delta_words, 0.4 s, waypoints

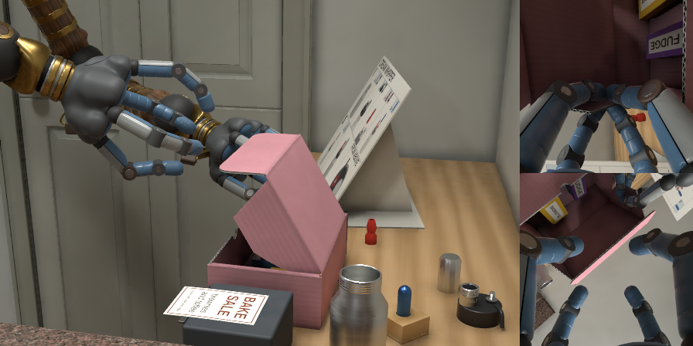R -105 251 978, 87 45 18, 45 -89 5, 82, tips 0 -51 179, 50 0 179, 0 50 179, -50 0 179. L 55 367 1105, 76 28 -59, -61 64 -47, 8, tips 0 13 178, 13 0 178, -2 -15 178, -15 -1 177. Base. Camera 494, 0 30 95, 100 0 0

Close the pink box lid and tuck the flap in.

R right 55 up 31 away 19 tipaway 19 cw 15 tipleft 15 open 1t500500500i500500500m500500500r500500500 L down 2 tipaway 0 close 8t500495497i495498497m505508496r502504499 B500500500
